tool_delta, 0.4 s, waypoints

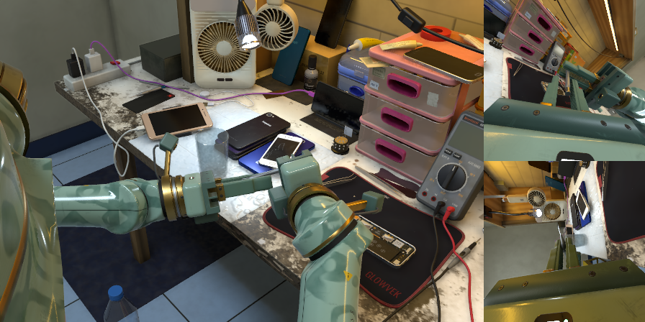R 66 439 610, -18 20 96, 23 96 -16, 7. L 30 457 598, 98 -9 16, 10 -46 -88, 22. Camera 568, 0 57 82, 100 0 0

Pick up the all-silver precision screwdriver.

R500500500500500500493 L501500499500512499500
